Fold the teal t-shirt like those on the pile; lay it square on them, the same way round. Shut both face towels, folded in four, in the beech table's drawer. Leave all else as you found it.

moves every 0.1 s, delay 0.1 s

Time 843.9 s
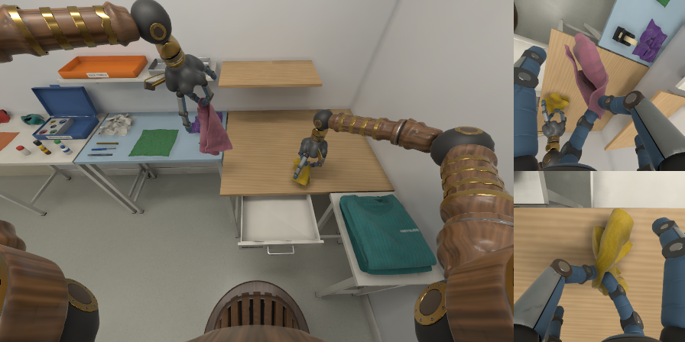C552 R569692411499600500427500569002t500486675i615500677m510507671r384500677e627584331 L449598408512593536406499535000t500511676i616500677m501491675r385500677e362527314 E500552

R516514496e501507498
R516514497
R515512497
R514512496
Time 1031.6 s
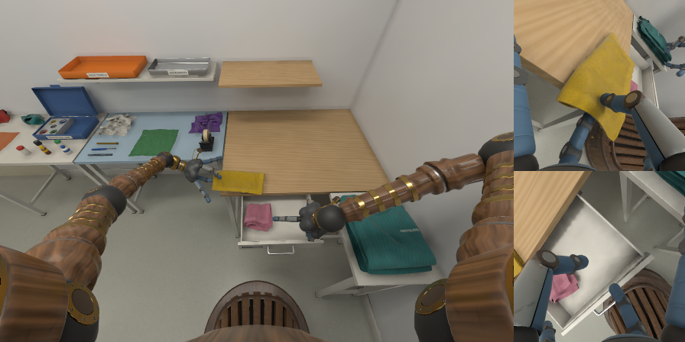C552 R556698335501593537495537407057t500462679i646500657m500538679r356500659e642576319 L446713403588547491547412495009t500514679i646500658m500485680r356500660e386626318 E500552

Lt500494499m501507499
Lt500493499m501508499
Lt500492496m501511494
Lt500480489i497500502m501527483r501500501
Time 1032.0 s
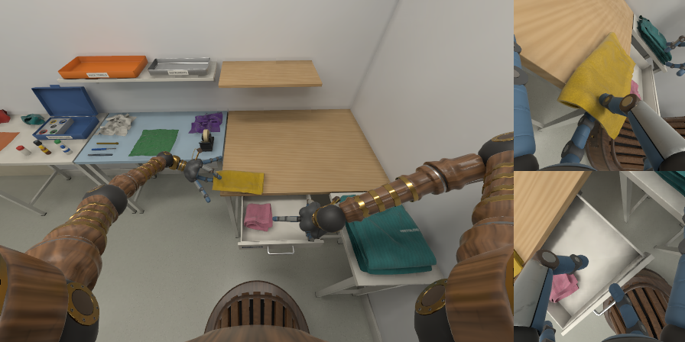C552 R556698335501593537495537407057t500462679i646500657m500538679r356500659e642576319 L446713403588547491547412495006t500513681i646500658m499487681r356500660e386626319 E500552

Lt500469480i493500506m501541469r505500504
Lt500467477i490500508m501545464r509500507
Li492500506r509500507
Li494500504r508500506
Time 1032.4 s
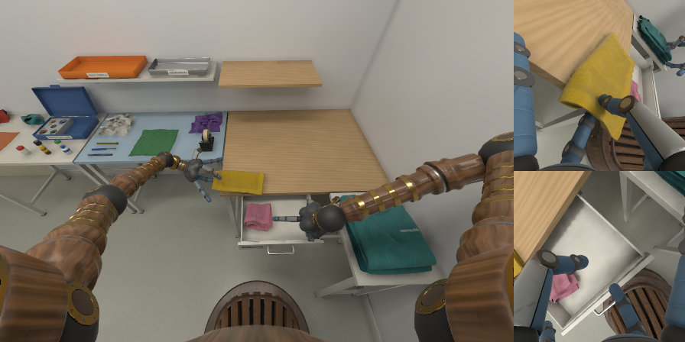C552 R556698335501593537495537407057t500462679i646500657m500538679r356500659e642576319 L446713403588547491547412495003t500511681i637500665m499488681r361500663e386626319 E500552

Li497500502r508500505
Lr508500505
Lr507500504
Lr508500504
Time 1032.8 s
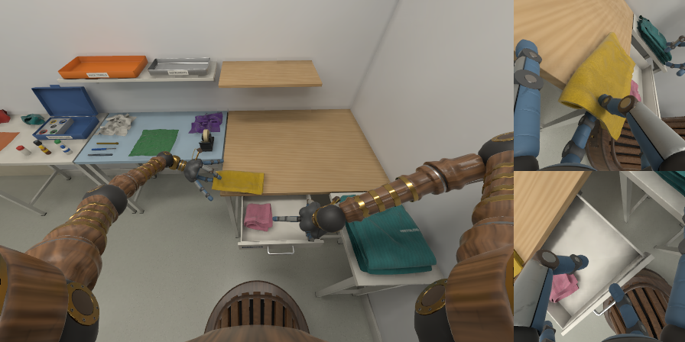C552 R556698335501593537495537407057t500462679i646500657m500538679r356500659e642576319 L446713403588547491547412495003t500511681i627500673m499488681r371500671e386626319 E500552

Li502500498r507500504
L500498499r506500503
L501494499500500503500r506500503
L503489498501500507500r504500502
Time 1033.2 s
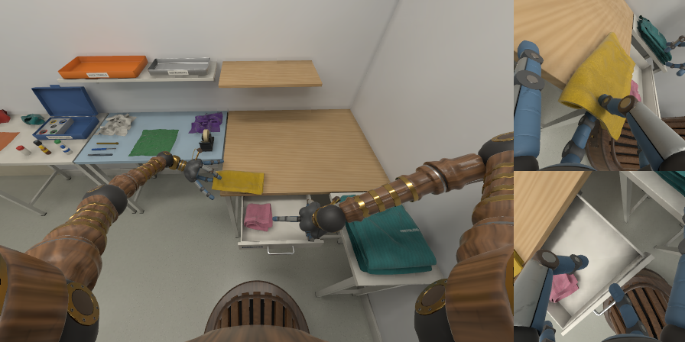C552 R556698335501593537495537407057t500462679i646500657m500538679r356500659e642576319 L446713403588547491547412495003t500511681i624500674m499488681r379500675e386626319 E500552

L503486499501500509500r503500501
L503486498501500509500r503500501
L504486498501500509500
L505486498501500510500r501500500
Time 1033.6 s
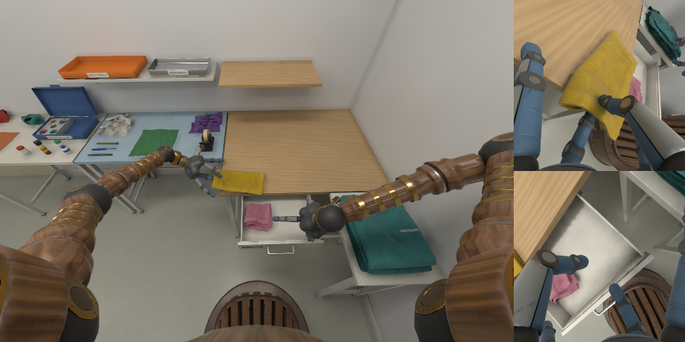C552 R556697335501593537495537407057t500462679i646500657m500538679r356500659e642576319 L447708403581557492557418495003t500510680i623500675m499488681r384500677e377621316 E500552

L505486499501500510500
L505486499502500510500
L506487498502500511500
L507487498501500512500e495469513
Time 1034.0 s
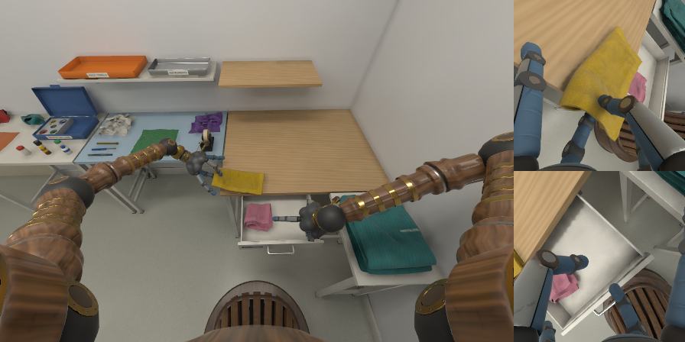C552 R556698335501593537495537407057t500462679i646500657m500538679r356500659e642576319 L449703403572569493569428493003t500510680i623500675m499487681r385500677e370611316 E500552

L508486498501500512500e498467516
L509486498501500512500e502468517
L509487498501500512500e505468518
L510487498502500512500
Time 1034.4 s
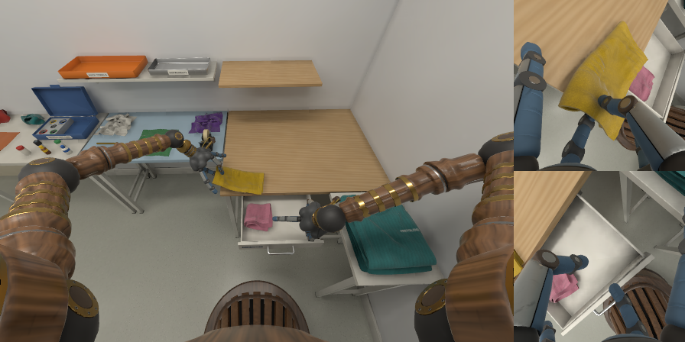C552 R556697335501593537495537407057t500462679i646500657m500538679r356500659e642576319 L452698402558581494581442493003t500510680i623500675m499487682r385500677e367597322 E500552

L511488498502501513500
L512489498501500514500
L514489498501500514500
L517489498501500514500
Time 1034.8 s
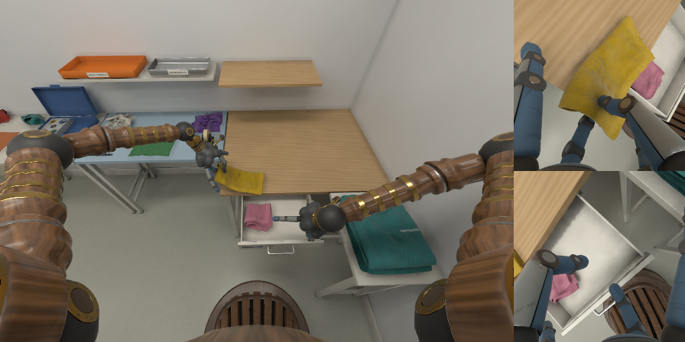C552 R556697335501593537495537407057t500462679i646500657m500538679r356500659e642576319 L456694402541591496591459492003t500509680i623500675m499487682r385500677e371581330 E500552

L519490497501500514500
L521490496501501514500
L523491497501501514500
L523493497501500514500
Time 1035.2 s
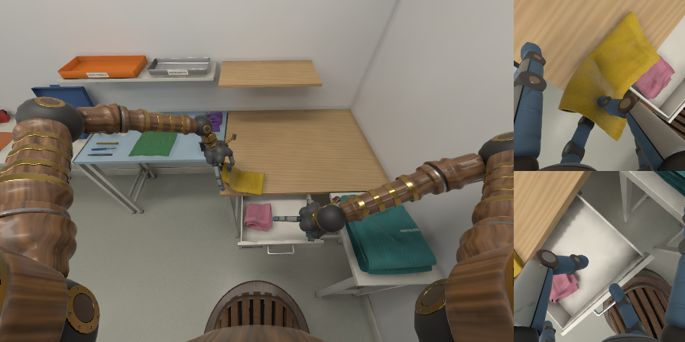C552 R556697335501593537495537407057t500462679i646500657m500538679r356500659e642576319 L463690401521598498597479491003t500508679i623500675m499486682r385500677e384566340 E500552

L522495497502500513500t500471479
L522497497502500512500
L522499497501500511500
L522500497501500510500
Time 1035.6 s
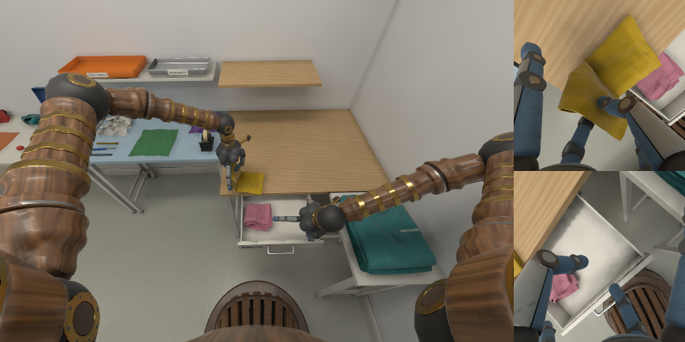C552 R556697335501593537495537407057t500462679i646500657m500538679r356500659e642576319 L472688400501600500600499491003t500508679i623500675m499486682r385500677e402558348 E500552

L521501497501500509500
L520502497501500508500
L519503497501500508500
L518503497501501507500
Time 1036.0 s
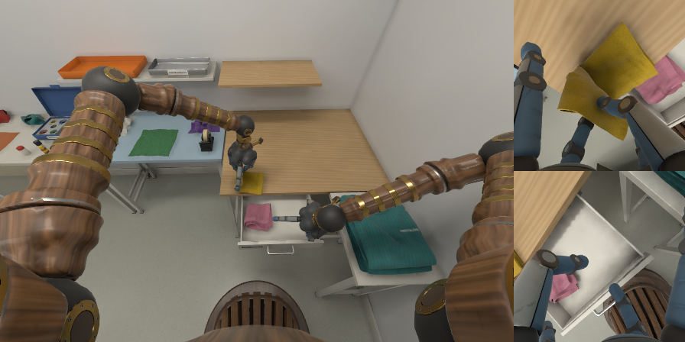C552 R556697335501593537495537407057t500462679i646500657m500538679r356500659e642576319 L481689400487599501599513491002t500507679i623500675m499485683r385500677e418558353 E500552

L517505497500501506500m501548462e527515504
L516508497501500505500e520523503
Re500499501 L515511497501500504500e520523502
L513511497501500504500
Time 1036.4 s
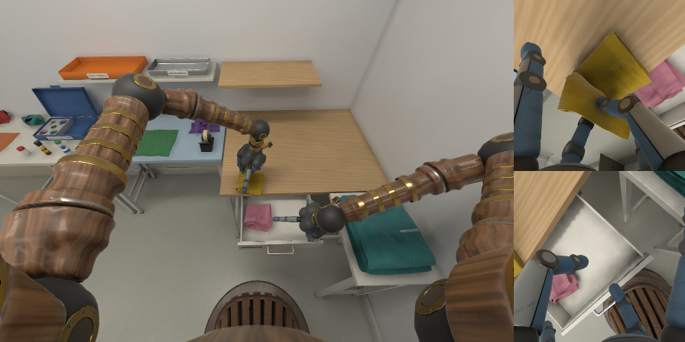C552 R556698335501593537495537407057t500462679i646500657m500538679r356500659e641576319 L489692399478598502597522491002t500507679i623500675m499485683r385500677e429563355 E500552

L512509498501500504500
L511511497500500503500
L509511498500500502500
L507511499501500502500
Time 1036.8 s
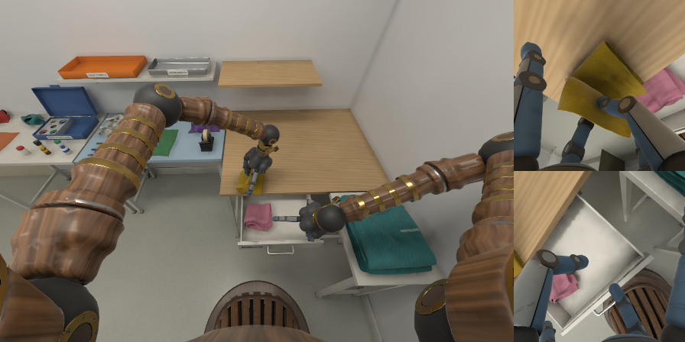C552 R556697335501593537495537407057t500462679i646500657m500538679r356500659e641576319 L494697398472596502596528491002t500507678i623500675m499485683r385500677e439569355 E500552

L507511498
L505511498501500501500
L505511498
L504510499500501501500
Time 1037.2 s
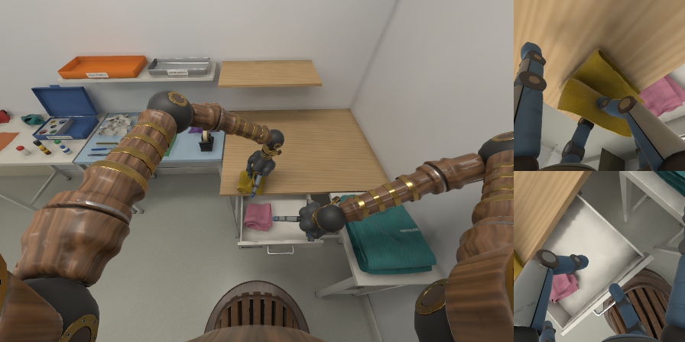C552 R556697335501593537495537407057t500462679i646500657m500538679r356500659e641576319 L498702398470595503595530491002t500507678i623500675m499485683r385500677e444573354 E500552

L502506499
L500501499501500500500
hold
hold
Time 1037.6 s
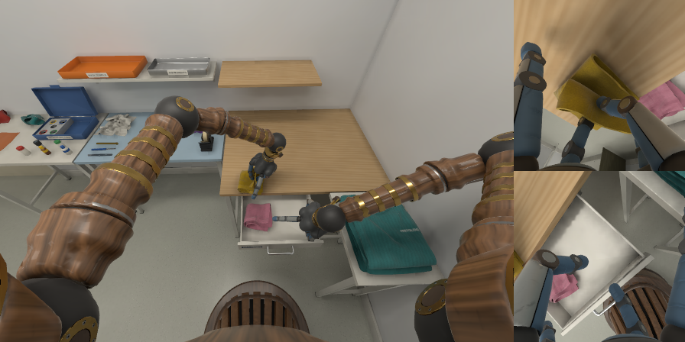C552 R556697335501593537495537407057t500462679i646500657m500538679r356500659e641576319 L499705398469595503595531491002t500507678i623500675m499485683r385500677e447576354 E500552

hold
hold
hold
L499499500
hold
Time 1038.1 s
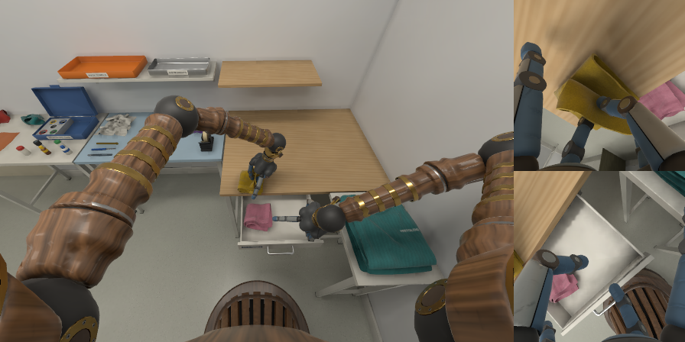C552 R556697335501593537495537407057t500462679i646500657m500538679r356500659e641576319 L499705398469595503595531491002t500507678i623500675m499485683r385500677e447576354 E500552

hold
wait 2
L500500498500500502500
L500500498500500505500e511511497
L501500498500500506500e514517497
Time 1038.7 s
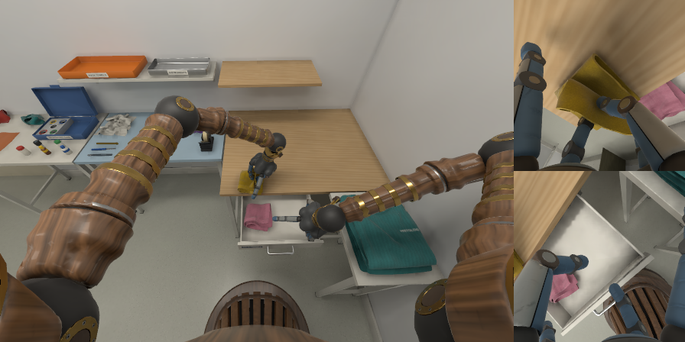C552 R556697335501593537495537407057t500462679i646500657m500538679r356500659e641576319 L499705398468595503594532491002t500507678i623500675m499485683r385500677e448576354 E500552

L501501498501500507500
L501501498501500508500
L502500498501500508500
L502501498501500508500e520516493
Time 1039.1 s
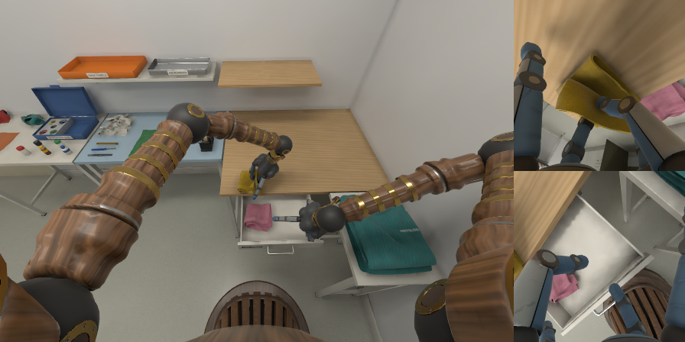C552 R556698335501593537495537407057t500462679i646500657m500538679r356500659e641576319 L499706398458591504590542491002t500506678i623500675m499485683r385500677e455581353 E500552

L501501498501500508500
L501501498501500508500e521518492
L502500498501500507500
L501500498501500506500
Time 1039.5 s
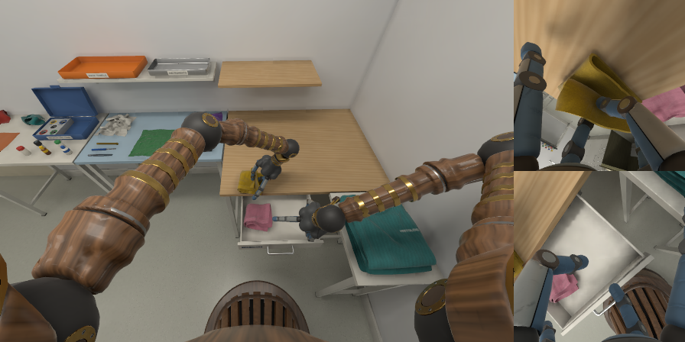C552 R556698335501593537495537407057t500462679i646500657m500538679r356500659e641576319 L500706398448585504585552492002t500506678i623500675m499484683r385500677e462586350 E500552

L501500498501500505500
L500499498501500503500
hold
hold
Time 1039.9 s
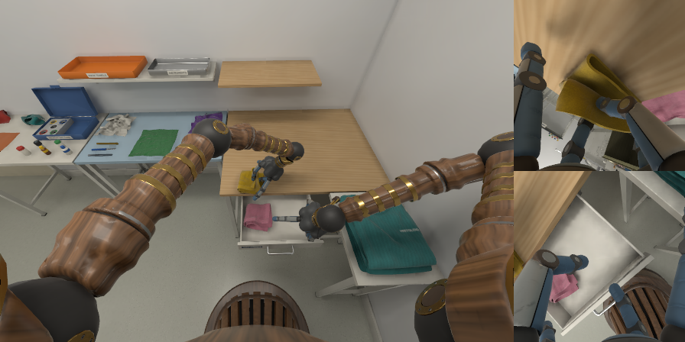C552 R555697335501593537495537407057t500462679i646500657m500538679r356500659e641576319 L500706397442581505581558493002t500506678i623500675m499484683r385500677e468589348 E500552

hold
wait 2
L500499499t500474481i509500494r499500500
Lt500481487m501539472r492500496
L500498499t500493496i517500488m501522487r480500489
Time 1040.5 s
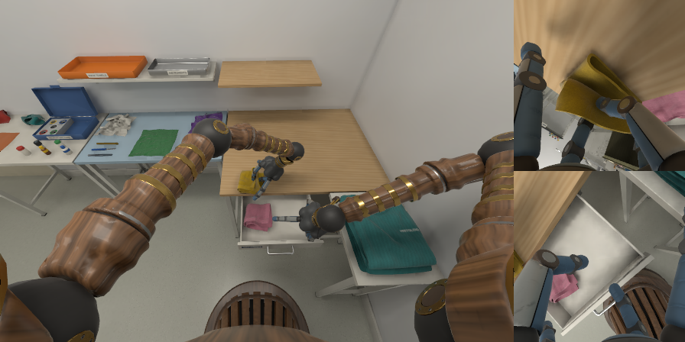C552 R555697335501593537495537407057t500462679i646500657m500538679r356500659e641576319 L500706397442581505581558493002t500506678i623500675m499484683r385500677e468589348 E500552

L500498499t500508501i522500483m501502495r478500486
L501498499t500504501i519500485m501507495r479500486
L501498498500501501500t500510501i512500490m501502494r485500489
L501498498t500505500i505500496m501503496
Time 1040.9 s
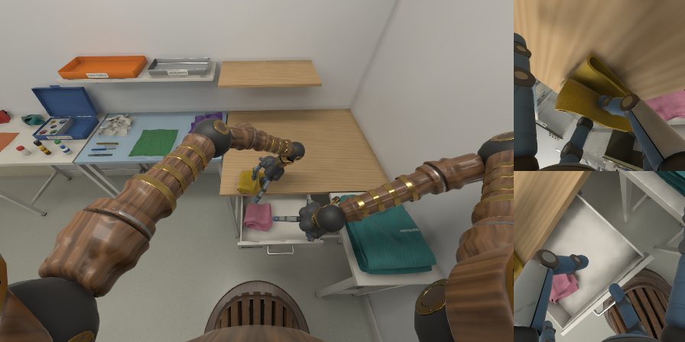C552 R555697335501593537495537407057t500462679i646500657m500538679r356500659e641576319 L501706397442581505581558493007t500511679i640500663m499485681r363500664e469589348 E500552

L501498499500500500500t500510499i504500496m501495496
Lt500505500i503500497m501497499
L500498499t500506500m500491502
L501498498
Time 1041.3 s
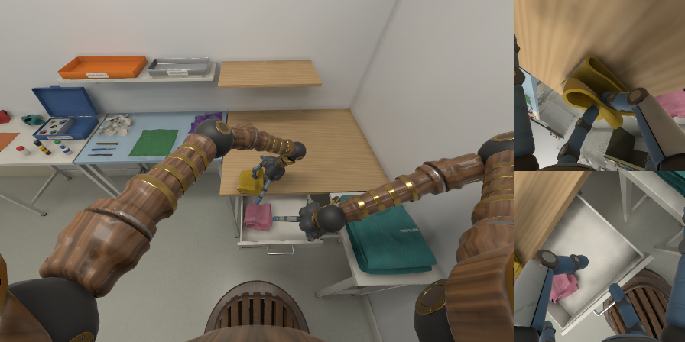C552 R555697335501593537495537407057t500462679i646500657m500538679r356500659e641576319 L502705397441581505580559492016t500520679i645500658m500484676r354500657e470589348 E500552

L501498498t500508500m499489502
L501498498t500502500m500495501
L501498499t500506500m500492500
Lt500502500m500497500
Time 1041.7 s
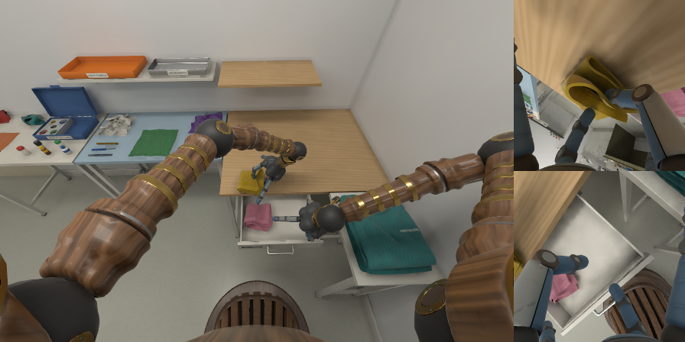C552 R555697335501593537495537407057t500462679i646500657m500538679r356500659e641576319 L503705397441581505580559492032t500526679i646500657m500475679r354500657e470589348 E500552

L500499499t500507500m500493500
L500498498
hold
L499499499t500501500
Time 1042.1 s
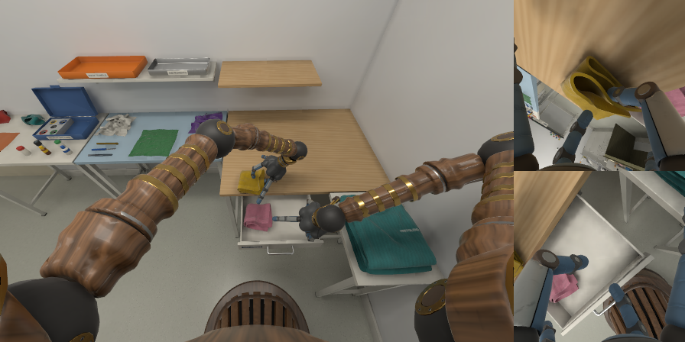C552 R555697335501593537495537407057t500462679i646500657m500538679r356500659e641576319 L503705397441581505580559492043t500532679i646500657m500469678r354500657e471589347 E500552

hold
hold
L505496498t500501500m500499500
L510493498t500502500m500498500
L511490498
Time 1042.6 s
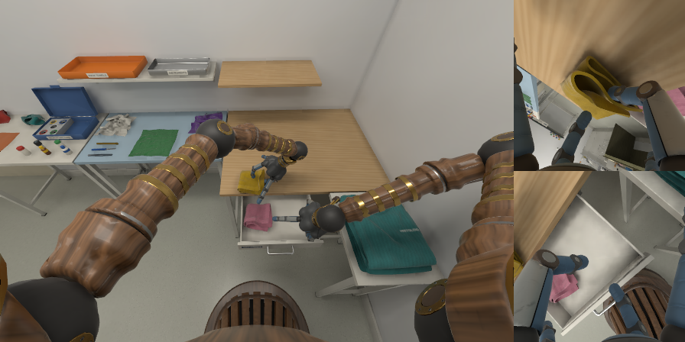C552 R555697335501593537495537407057t500462679i646500657m500538679r356500659e641576319 L504704397441581505580559492046t500533679i646500657m500467679r354500657e471589347 E500552

L507488498501500499500t500501500
L502485498500500494500
L496483499499500490500
L491479501499500488500
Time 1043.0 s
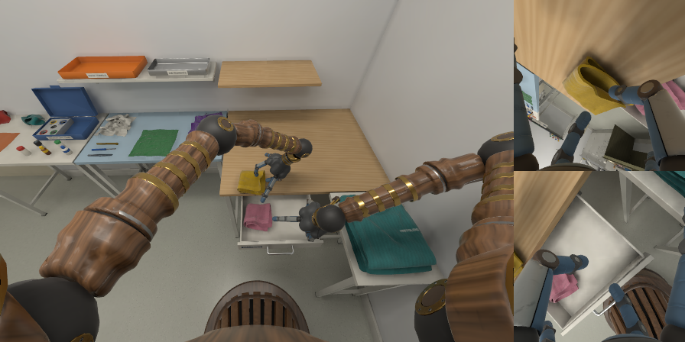C552 R555698335501593537495537407057t500462679i646500657m500538679r356500659e640576319 L508700397444583506582556492050t500535679i646500657m500466679r354500657e470585349 E500552

L490479501498500487500
L490483501498500486500
L489488501498499486500e457493506
L487494501498499487500e458500503
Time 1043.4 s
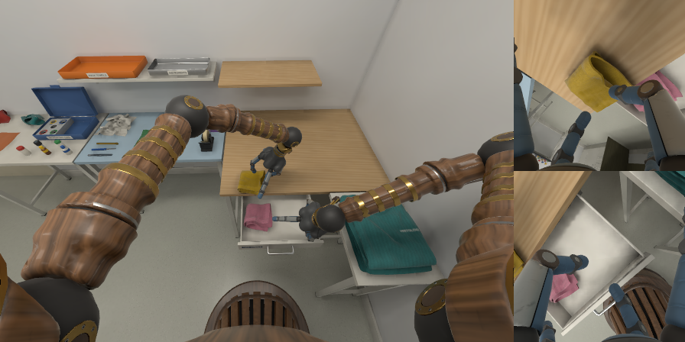C552 R556697335501593537495537407057t500462679i646500657m500538679r356500659e641576319 L505692397461592505591539491050t500535679i646500657m500465679r354500657e452574354 E500552

L486498501498500487500
L485500500499500487500
L484501500499500488500
L484502500499500488500
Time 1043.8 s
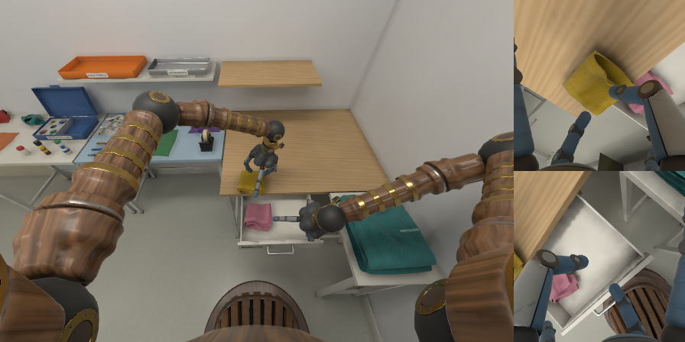C552 R556697335501593537495537407057t500462679i646500657m500538679r356500659e641576319 L500691398479598503597521490050t500535679i646500657m500465679r354500657e432573354 E500552

L484503500499499489500
L484504500499500490500
L486505500499500492500
L492503500499500495500
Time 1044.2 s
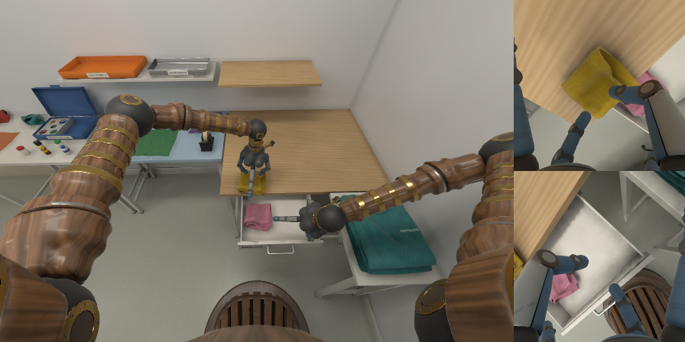C552 R556697335501593537495537407057t500462679i646500657m500538679r356500659e642576319 L495692398495600501599505490050t500535679i646500657m500465679r354500657e416575352 E500552

hold
hold
hold
L499505499
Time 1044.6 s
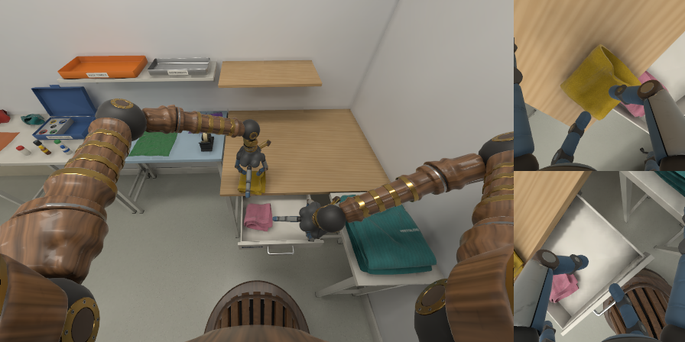C552 R556697335501593537495537407057t500462679i646500657m500538679r356500659e642576319 L493693399500600500600500490050t500535679i646500657m500465679r354500657e412576351 E500552

L498512499
L499516499
L499516499
L499516498
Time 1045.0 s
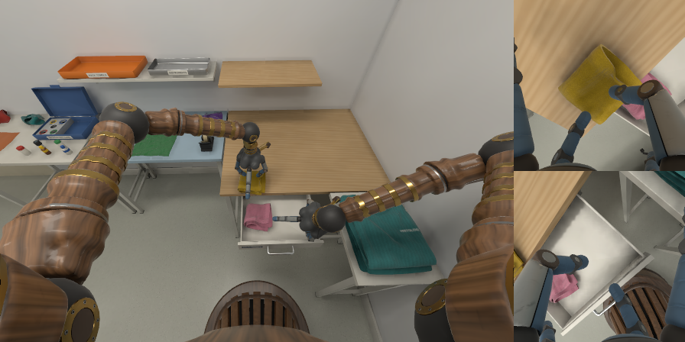C552 R556697335501593537495537407057t500462679i646500657m500538679r356500659e642576319 L493698399500600500600500490050t500535679i646500657m500465679r354500657e413579351 E500552

L499513499
L499507499
L499502499
hold
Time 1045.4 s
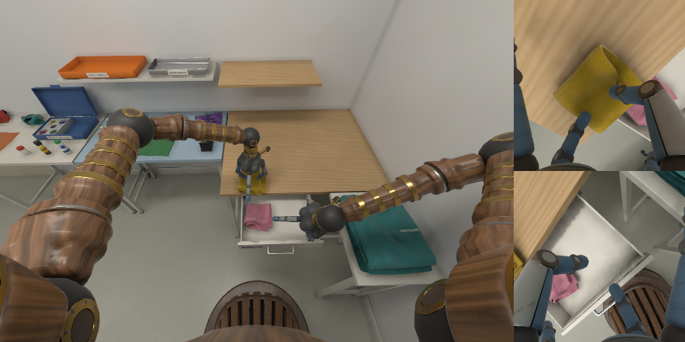C552 R556697335501593537495537407057t500462679i646500657m500538679r356500659e642576319 L493704399499600500600500490050t500535679i646500657m500465679r354500657e415583350 E500552

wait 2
L499500499
L499502499
L499504499
L499505499
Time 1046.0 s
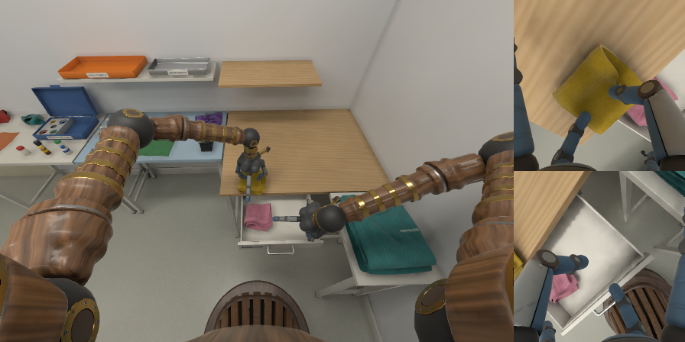C552 R556697335501593537495537407057t500462679i646500657m500538679r356500659e642576319 L493705399500600500600500490050t500535679i646500657m500465679r354500657e415583350 E500552

L499504498500499499500
L499504498
L499504499
L500505499
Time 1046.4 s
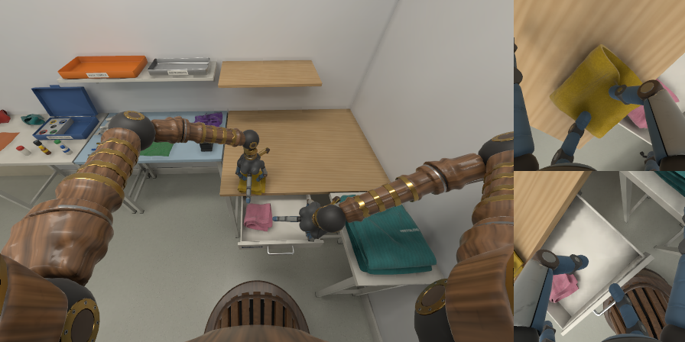C552 R556697335501593537495537407057t500462679i646500657m500538679r356500659e642576319 L493707398500600500600500491050t500535679i646500657m500465679r354500657e415585350 E500552

L500505499
L499505499
L499504499
L499504499
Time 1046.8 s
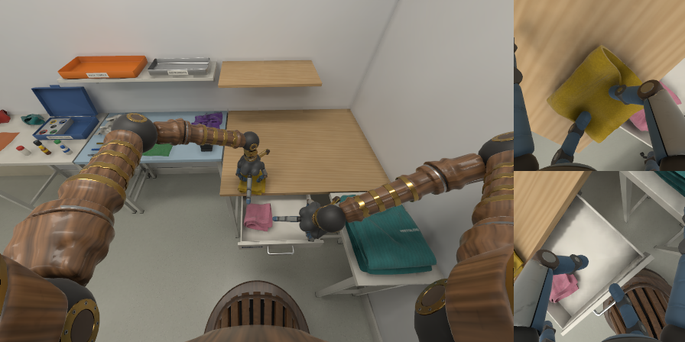C552 R556697335501593537495537407057t500462679i646500657m500538679r356500659e642576319 L493709399500600500600500491050t500535679i646500657m500465679r354500657e416587350 E500552

hold
L499499499
hold
Lm500499501
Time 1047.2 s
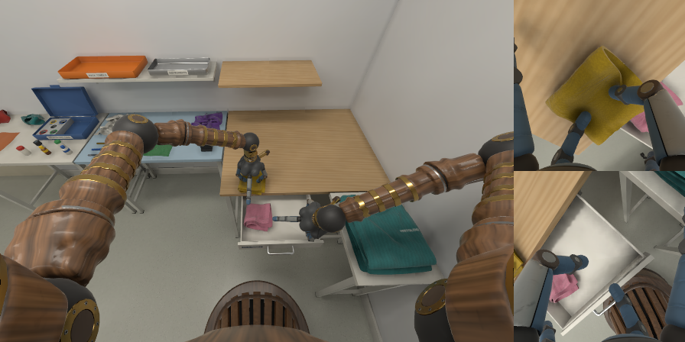C552 R556697335501593537495537407057t500462679i646500657m500538679r356500659e642576319 L493710399500600500600500491049t500535679i646500657m500466678r354500657e416587350 E500552

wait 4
L499500498
L499500496500499500500
L499500495
L499500494500499500500
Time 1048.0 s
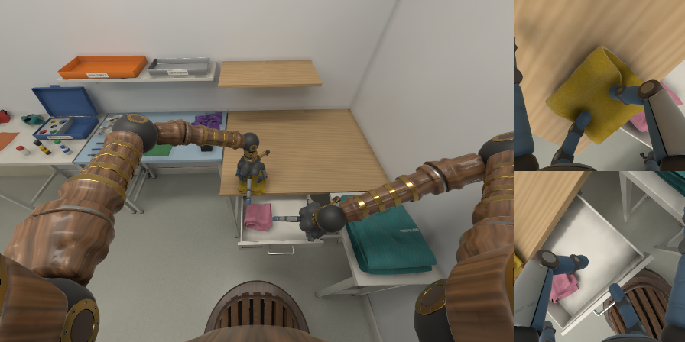C552 R556697335501593537495537407057t500462679i646500657m500538679r356500659e642576319 L493710398500600500600500492049t500535679i646500657m501466679r354500657e416587350 E500552

L499500494500498500500
L499500494500498500500m499499500
L499500493
L500500493500498500500
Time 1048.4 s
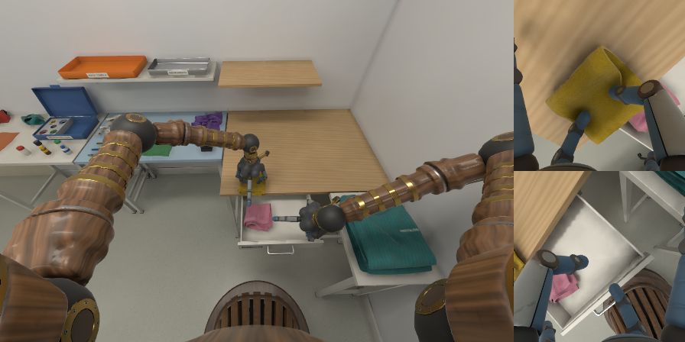C552 R556697335501593537495537407057t500462679i646500657m500538679r356500659e642576319 L493710396500600500600500494049t500534679i646500657m501466679r354500657e415586350 E500552

L500500494m498499500
L499500493500498500500
L499500493m498499501
L499500494500499500500
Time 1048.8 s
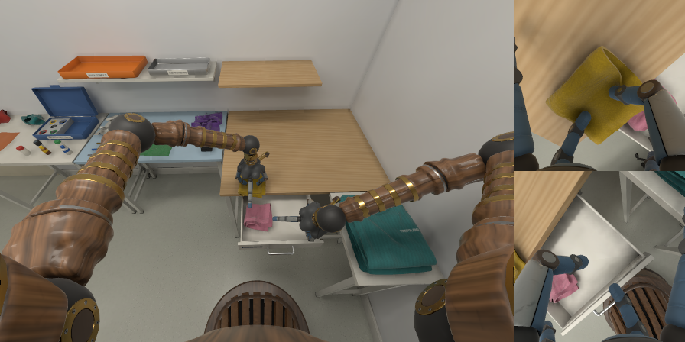C552 R556697335501593537495537407057t500462679i646500657m500538679r356500659e642576319 L493710394500600500600500497049t500534679i646500657m500465678r354500657e414586350 E500552

L500500494500498500500t500501501
L500500494
L500500494500499500500
L499500494500499500500
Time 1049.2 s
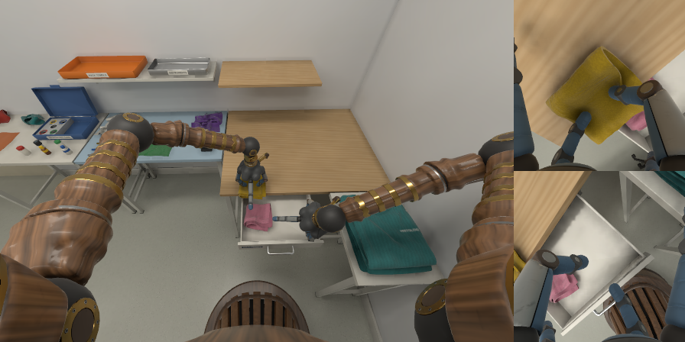C552 R556697335501593537495537407057t500462679i646500657m500538679r356500659e642576319 L493710392500600500600500499049t500534679i646500657m500465679r354500657e413586350 E500552

L499500494500499500500m500498500
L500500495500499500500
hold
Lt500502500
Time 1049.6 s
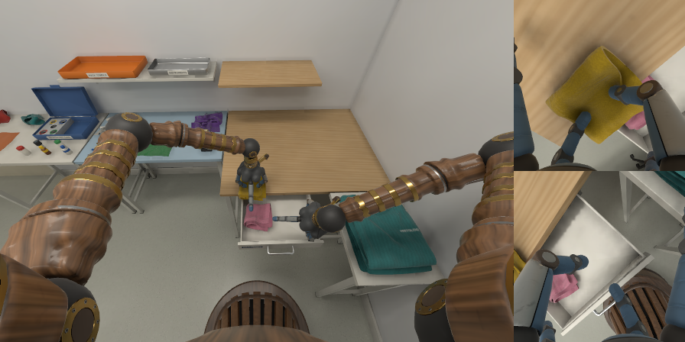C552 R556697335501593537495537407057t500462679i646500657m500538679r356500659e642576319 L493710390500600501600500501050t500534679i646500657m500465679r354500657e413585350 E500552

hold
Lm499499501
L499498499
L499491499
L499484499
R498499500 L498480499
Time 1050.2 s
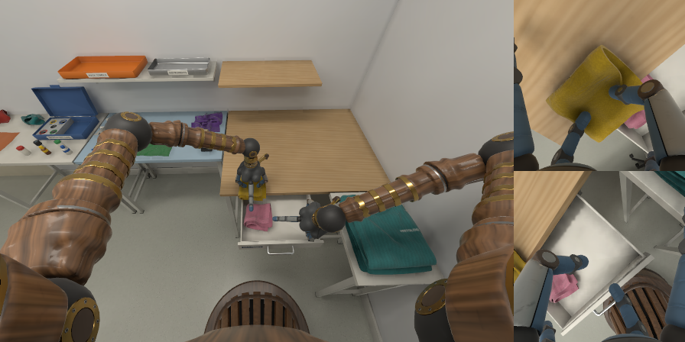C552 R556697335501593537495537407057t500462679i646500657m500538679r356500659e642576319 L493709389500600500600500501051t500535679i646500657m500465679r354500657e412584350 E500552

R497499500 L498478499t500499500m500501500
R496499500 L498478499
R496499500 L497479499
R496500500501500500500 L496480499499499499500
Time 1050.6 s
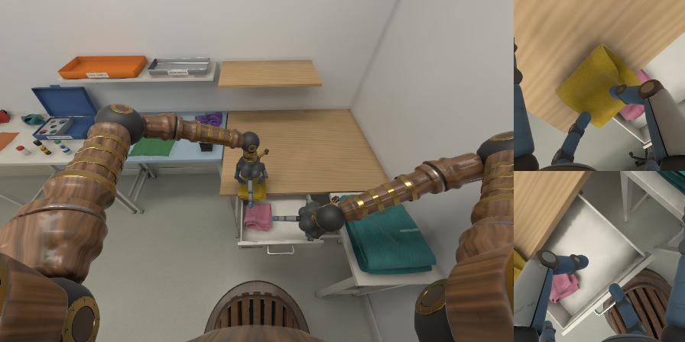C552 R555697336501593537495537407057t500462679i646500657m500538679r356500659e641576320 L493700389500600501600500501051t500535679i646500657m499465679r354500657e410578350 E500552

R495500501502500500500t500499500m500501500 L494479500
R493500501503500499500 L490479500500499498500
R491501502504499499500 L485480499500498498500
R487502502505499500500 L480480500500498497500
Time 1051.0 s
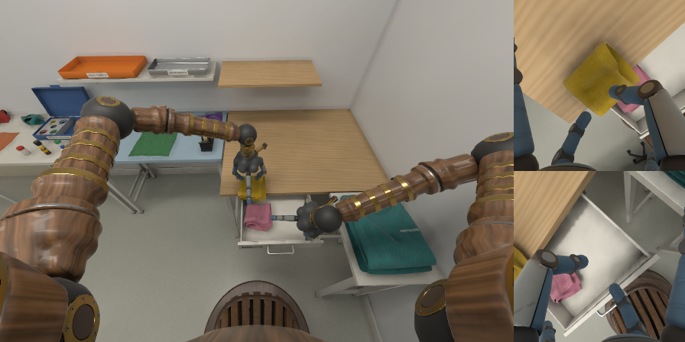C552 R553698337501592539495539408058t500461679i646500657m500539679r356500659e639578321 L490691390502600500600498502050t500535679i646500657m499465679r354500657e405573349 E500552

R486502503505500500500 L476480500500499497500
R485503504505500499500 L473481500500498497500
R483504504505499499500t500499500 L471482500499498497500
R481504505505499500500 L470483499499498498500
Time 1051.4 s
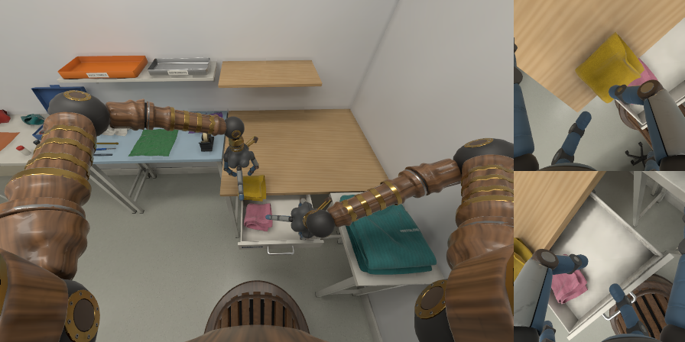C552 R548699339501589546496546411059t500461679i646500657m500539679r356500659e635585323 L481682390506600501600494505050t500535679i646500657m499465679r354500657e393567345 E500552

R481504506505500500500 L471484500500498498500
R481503506505500500500 L474486499500498497500
R480503506506499500500 L475489498500498497500
R478504507506499499500 L477490498500498497500
